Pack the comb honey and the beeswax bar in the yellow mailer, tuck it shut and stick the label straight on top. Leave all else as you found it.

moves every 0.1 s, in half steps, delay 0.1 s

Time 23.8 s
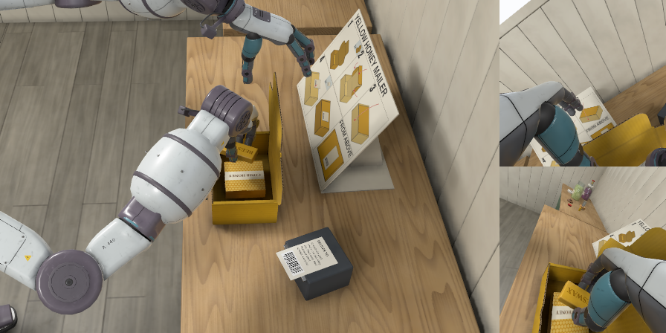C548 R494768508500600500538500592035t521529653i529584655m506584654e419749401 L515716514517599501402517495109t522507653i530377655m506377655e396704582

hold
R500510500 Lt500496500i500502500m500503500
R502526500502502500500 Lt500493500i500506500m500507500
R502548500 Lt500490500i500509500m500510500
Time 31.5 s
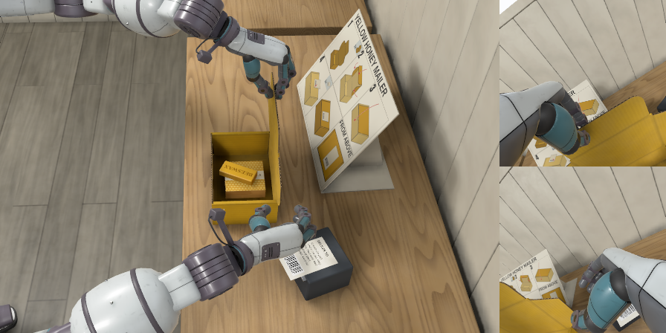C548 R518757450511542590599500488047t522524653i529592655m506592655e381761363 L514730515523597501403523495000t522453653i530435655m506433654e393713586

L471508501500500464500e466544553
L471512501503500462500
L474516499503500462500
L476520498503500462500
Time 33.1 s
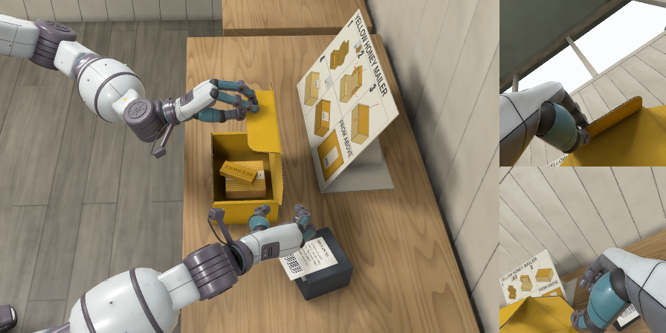C548 R518756450511542590599500488047t522524653i529592655m506592655e381761363 L501744514596527505473596499000t522452653i530433656m505432654e365762598

Lt501487495i500512495
L504508503
hold
Rt500504500i500496500m500496500 L502512502t501493498i499506498m500502499
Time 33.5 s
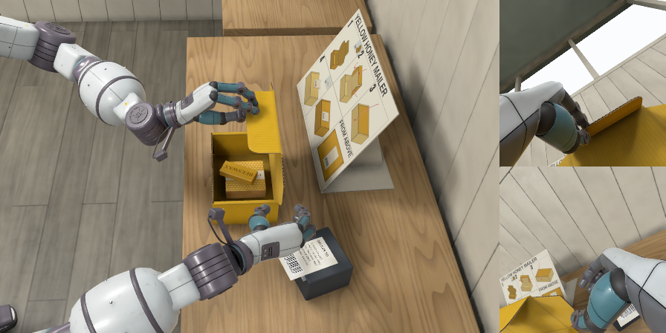C548 R518756450511542590599500488047t522524653i529592655m506592655e381761363 L501745514597525505475597498000t522452653i531433655m505432654e365763597

Rt500505500i500494500m500495500 L500520502t500500501i499500500m500500501
Rt500505500m500495500 L500526502t500501500i499500500m500499500
Rt499500500i500499500m500499500 L502524502i500499500
Rt500504499i500497499m500498499 L502522502t500500499m500499499
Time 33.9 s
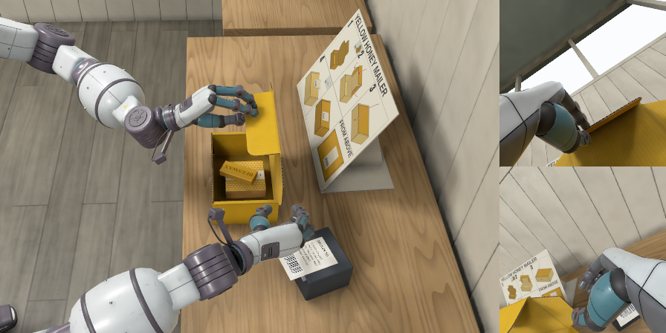C548 R518756450511542590599500488037t522529653i529586655m506587655e381761363 L500748514597526505474597498003t522454654i530430656m505430655e364765597

Rt500501500i500499500m500499500 L504522501t500500499i500500499
Ri500498500 L504522501t500504500i500497499m500497499
Rt500504500i500496500m500498500 L504522503t500508500i500488500m501493499
Rt500501500i501500500m500499500 L504524503t500513500i500488498m501490499e500500498
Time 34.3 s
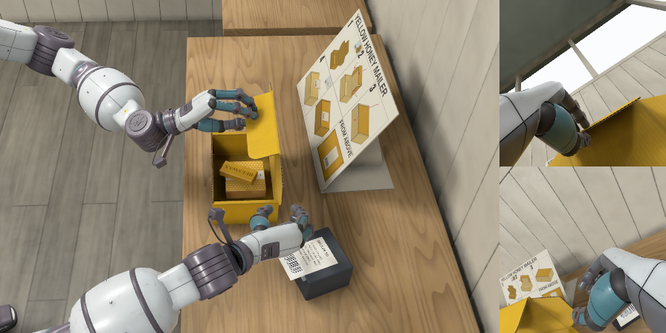C548 R518756450511542590599500488035t522530653i529585655m506586654e381761363 L500751514597525505475597499011t521457653i530426656m505425655e363766596

Ri500501500 L506522503t500512500i500487497m501488499
Rm500501500 L506520501t500511500i500488496m501488498
Ri500501500 L506520501i499490497m501490498
L500506500t500503500m501494499
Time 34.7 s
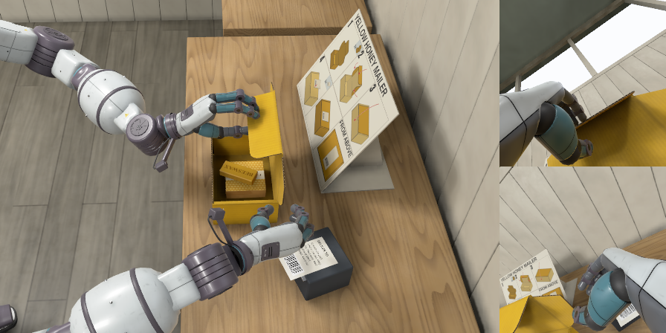C548 R518756450511542590599500488034t522531653i530585655m506585654e381761363 L501755514597526505474597499042t521471653i530408653m506408653e363767596

L488482500i500499500m500498500
L469466505i500502501m500501501
L449462511i500504502m499503501e480494535
L440468528495502503500i500506501m499505501e467492551
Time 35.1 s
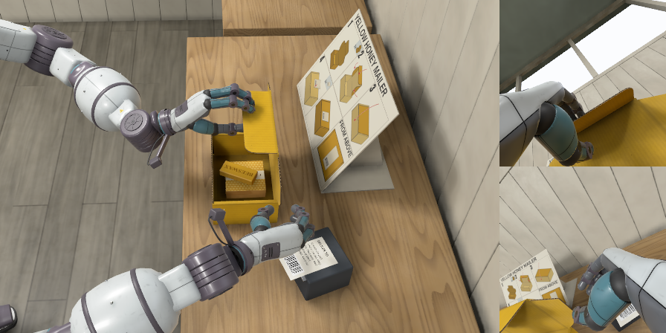C548 R518757449511542590599500488034t522531653i530585655m506586654e381761363 L496751514596526505474596499047t521472653i530405653m507404653e361767597

L446480553488506510500i500506501m499505501e454490567
L465494571481510517500i500505501m500504500e451484572
L490502578476514520500m500504500e455476569
L505506576474514522500e463470562
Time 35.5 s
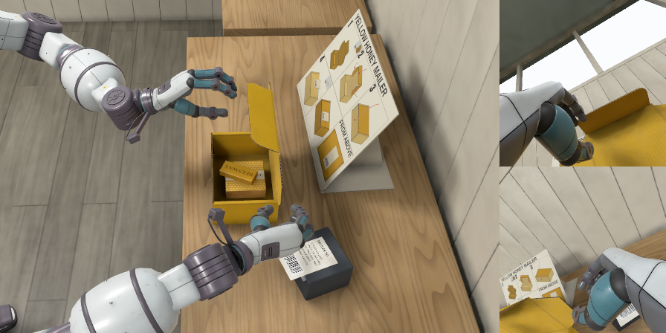C548 R518756450511542590599500488034t522531653i530585655m506586654e381761363 L486747525594535497465593490042t521472653i529411654m506410654e353765610

L509510573473514524500e468466557
L512512569473514526500e470462554
L515510566475516526500e475458548
L517510562475516524500e482454546
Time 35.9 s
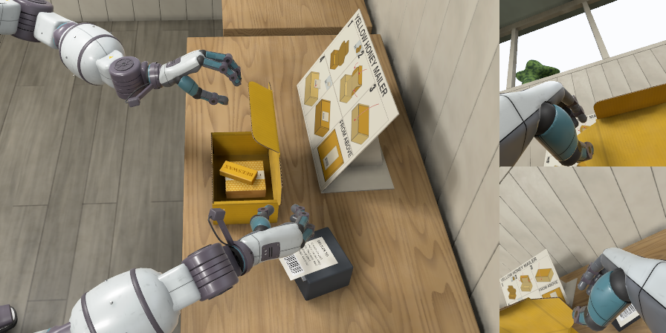C548 R518756450511542590599500488034t522531653i530585655m506586654e381761363 L488750540585548479448582477040t521472653i529412654m506411654e345758623

L520508558473514524500e486450542
L523508555473514524500e493446537
L524506549473514524500
L527508545473516526500
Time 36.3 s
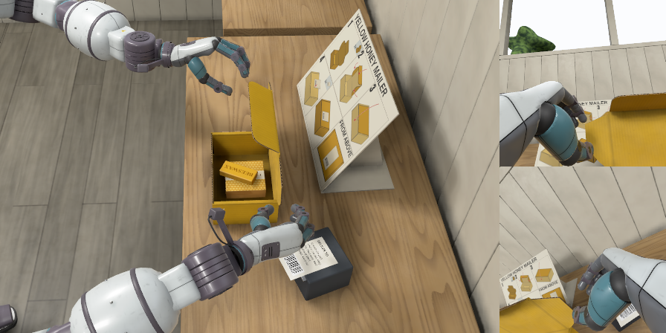C548 R518757450511542590599500488034t522531653i530585655m506586654e381761363 L492752551573556460432567469040t521472653i529412654m506411654e342748631

L529506542475516526500
L530504536475514524500
L531506530475514524500
L534508524473514526500
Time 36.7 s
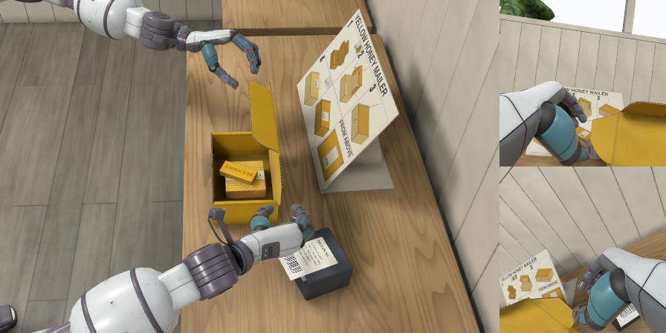C548 R518757450511542590599500488034t522531653i530585655m506586654e381761363 L498754558557558442418547466040t521472653i529412654m506411654e345734636

L537506521473516526500
L538510517475516526500
L538508517475514526500
L538508515477512526500
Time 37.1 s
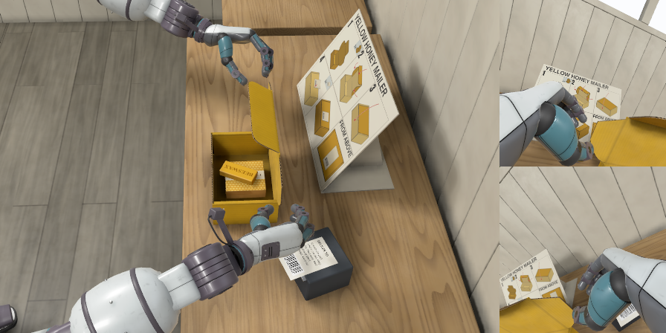C548 R518757450511542590599500488034t522531653i530585655m506586654e381761363 L505756562539553424408524469040t521472653i529412654m506411654e356710635

L538508515477514524500e575404432
L532508512480512521500e564442434
L525512508485508518500e548472448
L515504505492506511500e528486466
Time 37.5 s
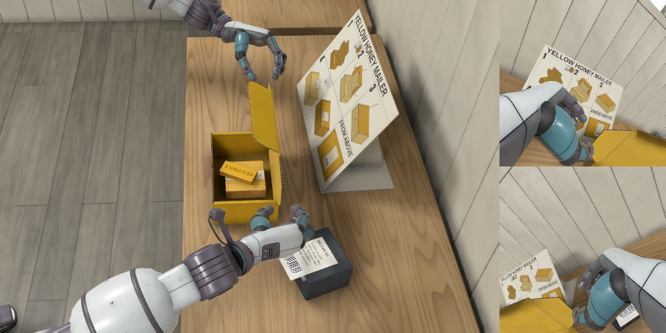C548 R518757450511542590599500488034t522531653i530585655m506586654e381761363 L512757564524543413403504476040t521472653i529412654m506411654e371690623

hold
hold
hold
hold
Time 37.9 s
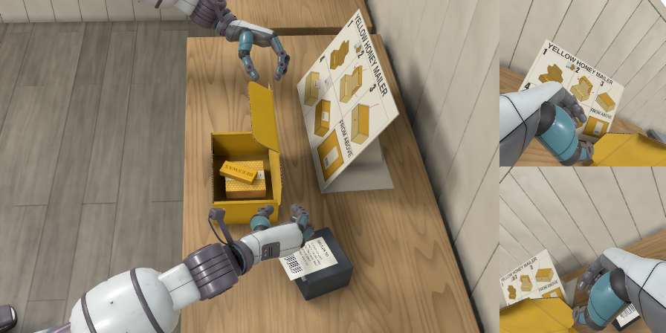C548 R518756450511542590599500488034t522531653i530585655m506586654e381761363 L513757565521542412403501478040t521472653i529412654m506411654e374689619

hold
hold
R500502500 L502502500
hold
hold
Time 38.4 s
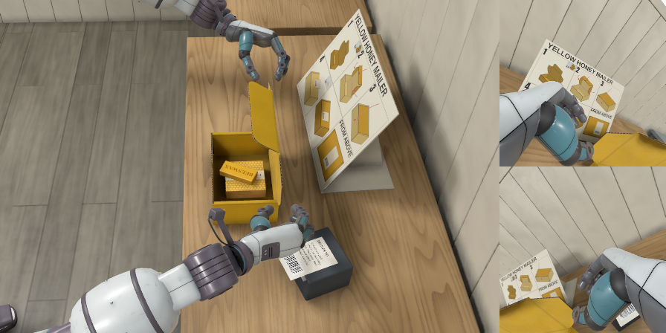C548 R518757450511542590599500488034t522531653i530585655m506586654e381761363 L513757565521542412403501477040t521472653i529412654m506411654e374689618

hold
R506500513500498500500t500501500i500498500m500498500 L504506487t500499500i500501500m500502500
R509502530t500504500i500495500m500495500 L508512475t500496500i500505500m500505500
R509504540500498500500 L511514463
R506502544500498500500t500504500i500496500m500496500 L509508461t500496500i500505500m500505500
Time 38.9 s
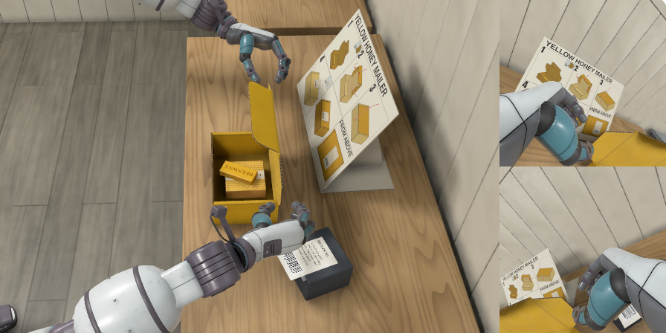C548 R519757453510542590599500489031t522532653i530583655m506584654e383762365 L514759562520542412403501478037t521471653i529414654m506413654e376690617

R502500545t500501500i500499500m500499500 L505504458t500496500i500505500m500505500
R498500544t500506499i500495499m500498500 L503502460t500496500
R497500538t500501500i500499500m500499500 L501500462t500496500
R498500532t500503499i500497499 L501500470t500498500
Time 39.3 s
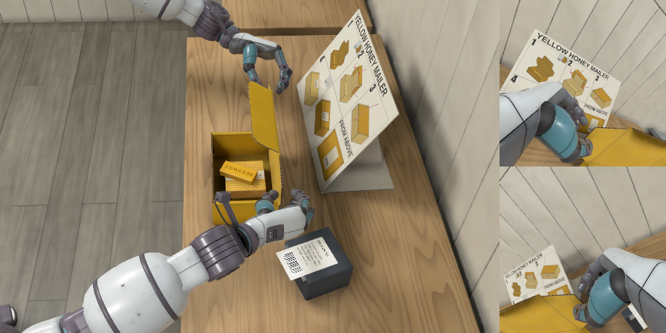C548 R519757462509542590599500490023t522536653i530579654m506580654e386764369 L515760553520542412403501478026t521466653i529420655m506420654e378692615

R499500518t500499501i500502501 L501500484t500494499i500504499m500502499
Lt499500500i501500500m501500500
Lt500497500i500502500m500501500
Lt500501501i500498501m500499501
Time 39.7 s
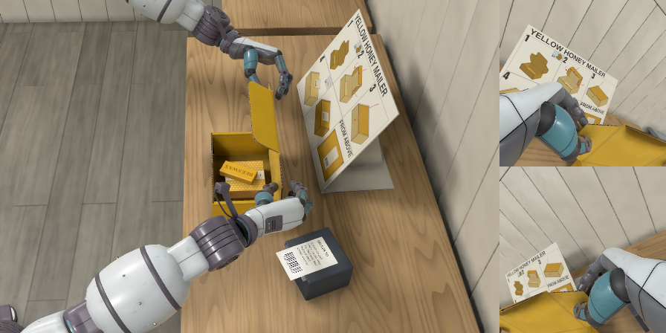C548 R519757466509542590599500490022t522537653i530579655m506579654e387765371 L515760549521542412403500478020t521462653i530422654m506421654e378692614

L500500500
Lt500501500
Rt500505500i500495500m500497500 Lt500496500i500504500m500504500
Rt500506500i500493500m500495500 Lt500494500i500506500m500506500
Rt500506499i500493499 Li500506500
Rt500506499i500493499m500495500 Lt500494500i500506500m500506500
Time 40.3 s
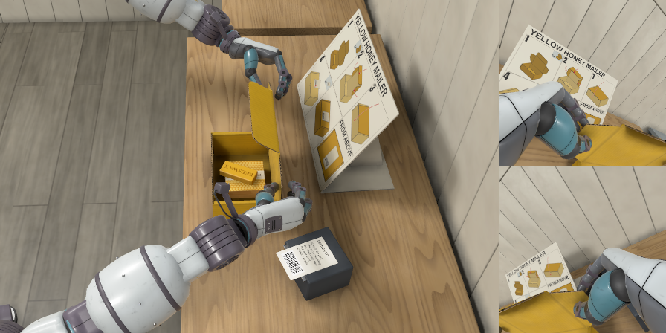C548 R519757466509542590599500490015t522541654i530576655m506577654e387765371 L515760549521542412403501478015t521460654i530424655m506424655e378692614

Ri500494500m500495500 Lt500494500i500506500m500506500
Rt499503500m500495500 Lt500494500i500507500m500506500
Rt499503500i500495500m500495500 Lt500494499i500506499m500506499
Rt500503500m500495500 Lt500497499i500503499m500501499
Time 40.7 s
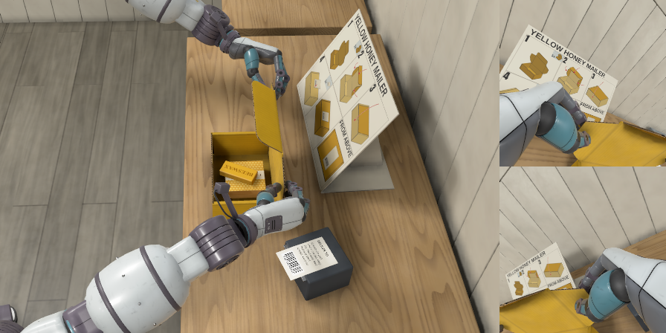C548 R519757466509542590599500490004t522546653i530568655m506571655e387765371 L515760549521542412403501478002t522454654i530432655m506431655e378692614

Rt500499500i500498499m500495500 Lt501492497i500505498m500502498
Rt501504498i500496498m500499499 Lt501486495i500507497m500503498
Rt501510496i500493497m500499498 Lt501485495i500508497m500504498
Rt501515495i499491497m500498498 Li500509496m500505498
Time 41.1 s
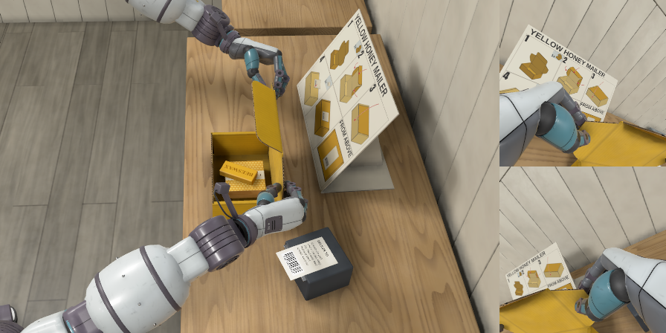C548 R519757466509542590599500490001t522545653i530566654m506567655e387765371 L515760549521542412403501478000t522452653i530434655m506432654e378692614

R498500500500504500500 L498500502500494502500
R492500501500512500500 L490500498500486500500
R484500501498518502500m500497498 L482500497500480500500
R477500504498524502500t501512496 L477500494498476500500
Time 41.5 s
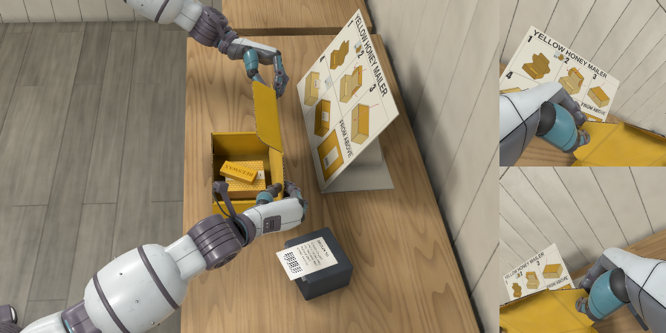C548 R519757466513542590599500486000t521547652i529565655m506568654e386765371 L515760549525543413404500473000t522452653i530434654m505432654e376693617

R476502508500528500500 L477500490498472500500
R476502512500528500500 L477500490498472500500e440634540
R475502514500528500500 L478498488498472500500
R475504516500528500500 L478498486498472498500
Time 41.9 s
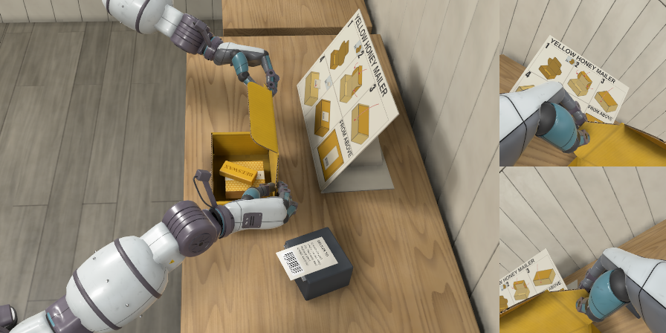C548 R515757466530543585594500467000t521548652i529565654m506569654e379773373 L511760548540543419411500455000t521452653i530434654m505431655e365713627

R472504521500532500500 L476500477498468498500
R471502527500536500500 L474498473498464498500
R472502532500534500500 L477498468498466498500t503487496m501507497e492582466
R476502534500528500500 L482498462496472497500e504556466
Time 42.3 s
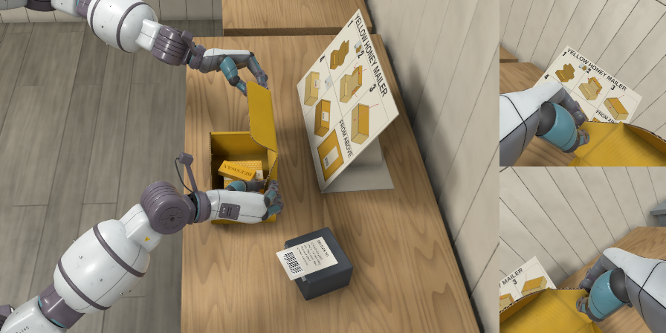C548 R510757468549542576584500446000t521548652i529566655m506568654e373788387 L506760546558544431424500435000t521451653i530433654m505431655e357737626

R479504537498516500500 L485498457496484497500
R481504537 L487500457498494500500
R489504527500500502500 L493498468m500503499
Rm500500501
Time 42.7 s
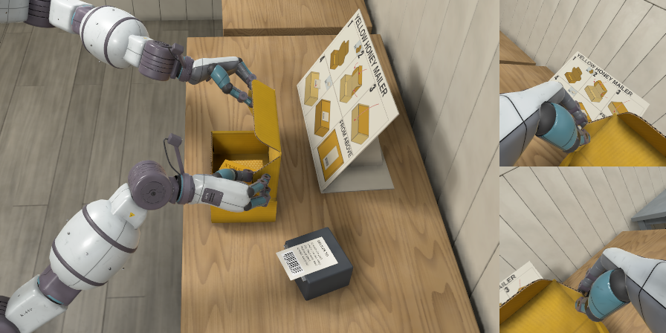C548 R506757473560542568575499434000t522547653i529568655m506566653e370796400 L502760541568543440434500425000t522452653i530432655m506434653e357745622

hold
hold
Le499514492
Lm500501499e493538481
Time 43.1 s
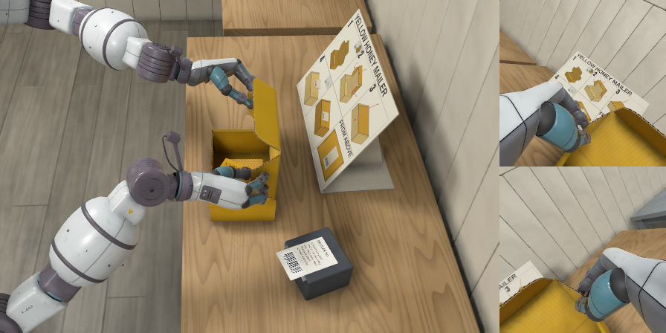C548 R505757474560542568575500434000t523547653i529568655m506566654e370796402 L502760540568543441435500424000t523453654i530431655m506435653e357746621

Le489556470
Le488562463
Rt499513496 Lt500485495i499512496m500501500e489564459
Le488564455
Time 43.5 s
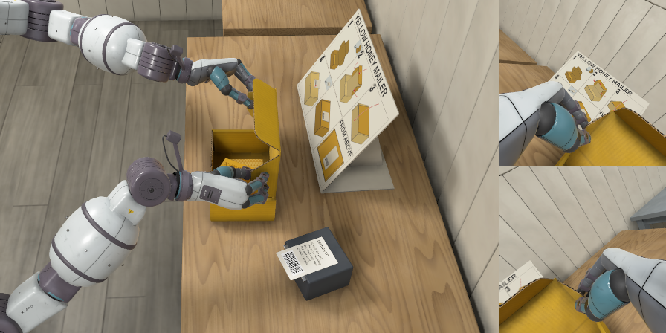C548 R505757474560542568575500434000t523547653i529568655m506566654e370796402 L502760540568543441434500425000t523453654i530431655m506434653e355756616

L502498488e488562451
Le489560449
Rt498513495i500487495 L502500488e489560445
L502500488500502498500e490556441
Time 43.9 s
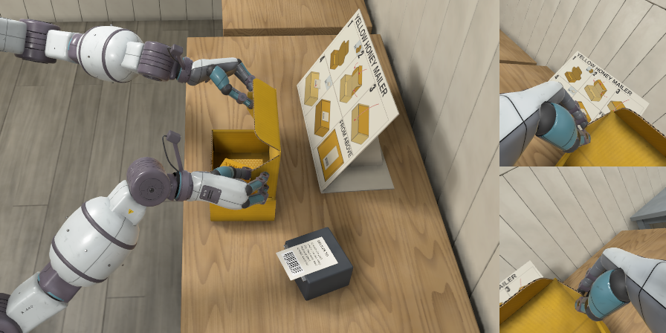C548 R505757474560542568575500434000t522547653i529568655m506566654e370796402 L502760540568543440434499425000t522452654i530431655m506434654e352769607

Le494540454
L502500488
hold
hold
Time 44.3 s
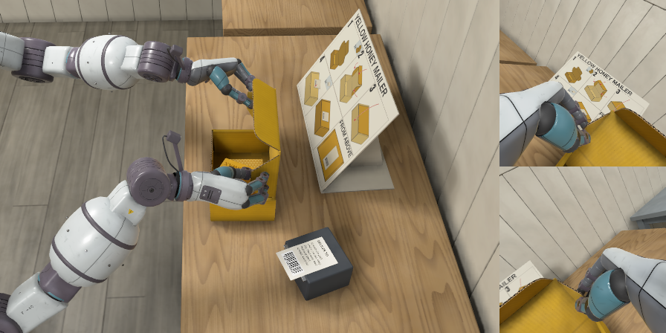C548 R505757474560542568575500434000t522547653i529568655m506566654e370796402 L502760540568543441434500425000t522452654i530431655m506434654e350777599

R498504510t498512496i500488496 L500500488t500486495i499511496
R494504513t499506498i500494498e499496492 L495500483t500493498i500505498
R487504518498492500500t500499500i499500500e498496487 L492498478500508500500t500501500i501500500m500499500
R487502518498488500500i500501500m500501500e499494484 L490498476500512500500i501500500
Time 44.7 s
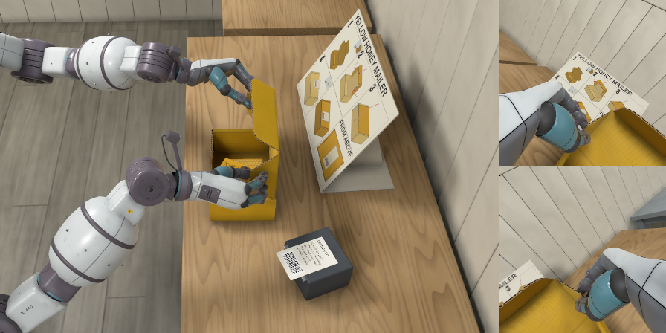C548 R505757475560542568575500434001t522546653i530569656m506566654e370796401 L501760539568543440434500425001t522453654i530430655m506434654e350777598

R489502516500488500500e499492482 L492498476498512498500i500501500m500499500
R491504517502488500500t500501499i500498499m500501499 L496498479498512498500t499499499i499501499m500499500
R491504515500486502500t499500499i500498498m500501499 L495498481500514500500t499499499m500498500
R491502515500486502500t499498499i500501498m500505499 L495498481500514500500t499501499i500499499m500495500
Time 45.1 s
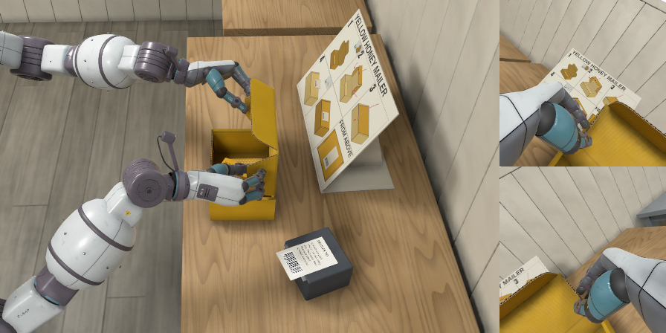C548 R502757477555542572580500439010t523542654i529575657m506569654e369795398 L499760536564542436429500430009t523458655i530425656m506432654e349776600

R493502515500486500500t498494499i500505498m500510500 L495500481500514500500t499504498i501497498m500491500
R493502517500486500500t498490499i500508497m500513500 L496500479500514500500t499508498i501493498m500489500
R493502515500486500500t498486499i501509497m500512501 L495500483498514500500t499511498i500492497m500488501
R494500513500488500500t499488500i501511498m500511501 L496498487498512500500t499511500i500490498m500488501
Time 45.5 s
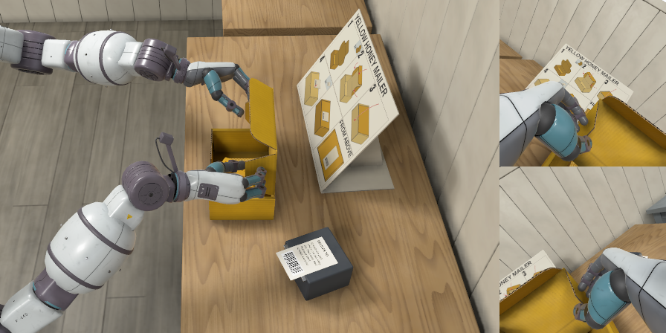C548 R500757480549542576584500446028t521534653i529585654m506580654e370793394 L498760533558543431423500436024t522464653i530417655m506422654e349774604

R493500507500488500500t500490501i501512499m500511501 L495500491500512500500t500510501i500489498m500488501
R495498491500486500500t501491501i501512499m500511500 L495500507500514500500t500510501i500487499m500489500
R499500469500486500500t501490501i501512500m500511500 L495502528500514500500t500510501i500486499m500489500
R502500445500482500500t500489500i500512500m500511500 L495500552500518500500t500511500i500486499m500489499e486444569
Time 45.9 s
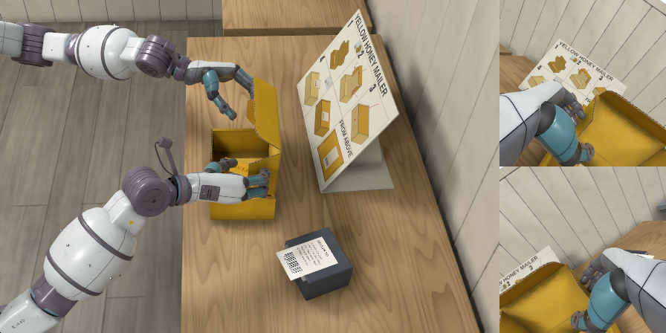C548 R499757479542542580589499454057t521521653i530601652m506594655e370790389 L497760533552542426418500443052t521477653i530402652m506407655e349770608

R504500432500478500500t500489500i500512500m500511500 L495500564500524500500t500511500i500486500m500489500e485422583
R514498433502476500500t500494500i499503502m500507500 L504498568500524500500t500509500i500496502m500492500e494412578
R522502443502478500500i500497502 L514502559500522500500i500503502e506416558
R533502451500480500500i500494502 L525504553500520500500i500506502e517436531
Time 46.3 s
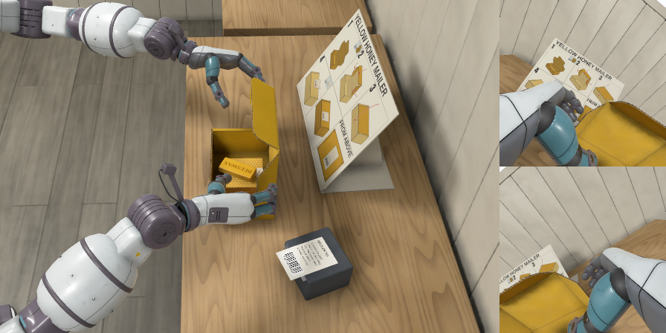C548 R500757467529542586595500468079t521509653i530612654m506606655e369777370 L496760545540542419410500456077t521489653i530388653m505395655e347756622

R549502462500480500500 L545502546500520500500e533462498
R562502472500480498500i500498500 L558504537500520498500
R574506474500480498500 L570504531500520498500i500501500
R581508476500478498500 L576508530502522498500
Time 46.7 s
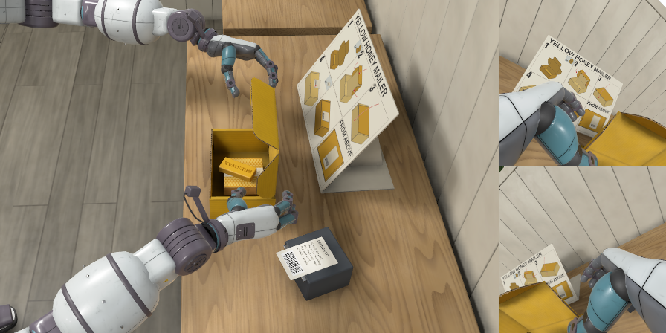C548 R510758461516542589599499483077t521509654i530606655m506606655e377761359 L505761554528542413405501470077t521491653i530393655m505394655e353748623

R575504481500480498500 L569506524502520498500
R555504489500484498500 L552506515500516498500
R532500493 L529502509500508498500
R511496498500498500500 L509498504
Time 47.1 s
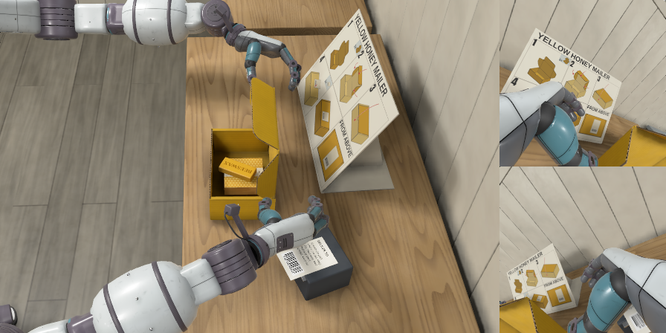C548 R523759457504542591600498497077t521509654i530606655m506606655e388759367 L518762558515541410401502484076t521491653i530394655m505394655e369747607

R500496500 L500498502
hold
hold
R478502531498502500500t500502500i500497500m500496500 L493502484502504502500t500497500i500504500m500504500
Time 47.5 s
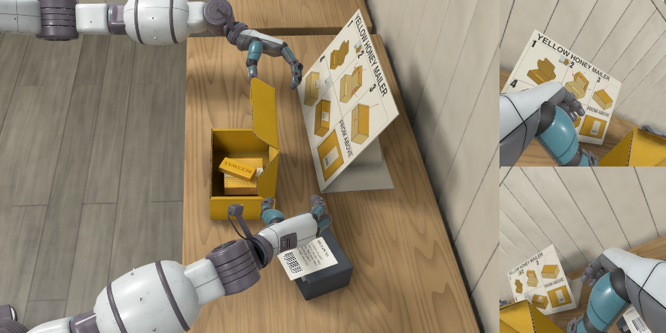C548 R524759457503542591600498497077t521509654i530606655m506606655e390759369 L518761559516542410401502484076t521491653i530394655m505394655e371746605

R457500559500504502500t500506500i500493500m500493500 L482500466502508502500t500494500i500507500m500507500
R453498571500504502500t500509500i500490500m500490500 L472496450500506502500t500491500i500510500m500510500
R462498564t500511500i500489500m500489500 L469498444t500489500i500511500m500511500e481512517
R471500560t500510500i500489500m500489500 L476500441t500490500i500511500m500511500e483508515
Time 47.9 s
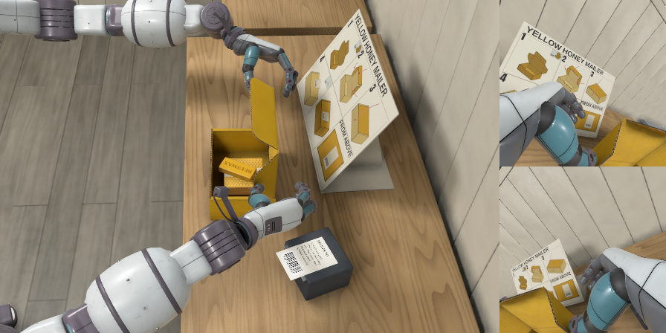C548 R516759468505542590600499495061t521516654i530598655m506598655e388759367 L514761551512542410401501487061t521484654i530402655m505402655e369747606

R479504559t500509500i500489500m500489500 L484502440t500491500i500511500m500511500e491506506
R488502557t501509500i500489500m500489500 L492500442t500491500i500511500m500511500
R493502554t501510500i500489500m500489500 L497500447t501490500i500511500m500511500
R498500548t500510500i500489500m500489500 L502500454t501489500i500511500m500511500
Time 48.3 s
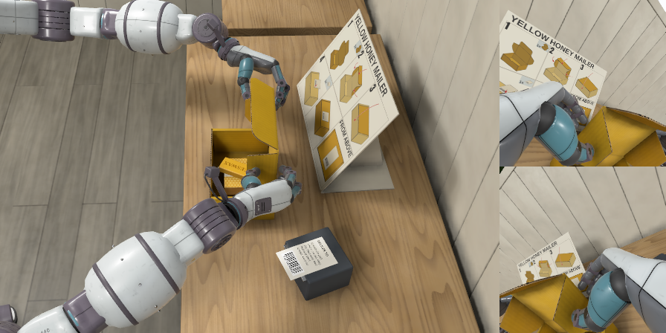C548 R512759480505542590600499495036t521528653i530584655m506584655e389762370 L511761539512542410401501488037t520473654i530416655m505416655e367749608

R503498543t501511500i500489500m500499500 L504500456t501488500i500500499
R504500533t501499500i500494500 L504498464t501487500m500499500
R504500525t501500499i500498499m500498499 L505500470t501498499i500504499m500501499
R505500517t501504498i500497498m500494499 L507500481t501497498i500508500m501502499
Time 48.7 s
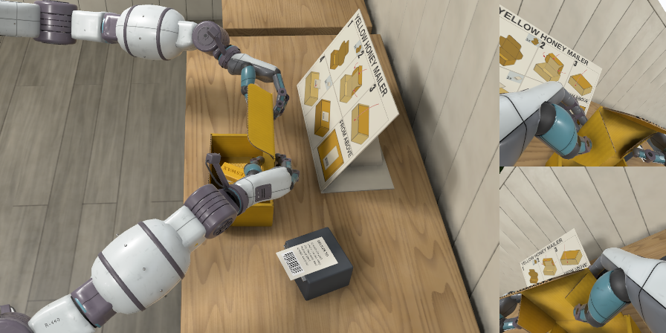C548 R513759488505542590600499495023t521534654i530574655m506581655e392764376 L512761531512542410401501488021t520462654i530418654m505422655e369749605

R504500511t502512497i500495498m500493498 L506500487
R506502503t501511498 L505500495t501495498i500508499m500504499
R504500501t500503500i500498500m500499500 Lt501494498i500507498m500503499
Rt499499501 L504500501m500503499
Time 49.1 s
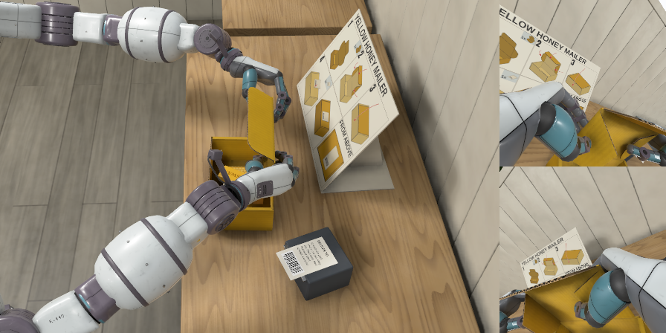C548 R514759490505542590600499495010t522541652i530571653m506573653e393765378 L513761529511542410401501488015t521461652i530425655m506426654e370749603

R502500498i500499500m500499501 Lt502494499i500506498
R504500499t500501500 L504500501i500506498m500502500
R506500501t501503500i500498500m500498500 L506500501
R506500501i500498500m500498500 L506500499t501495499i500506498
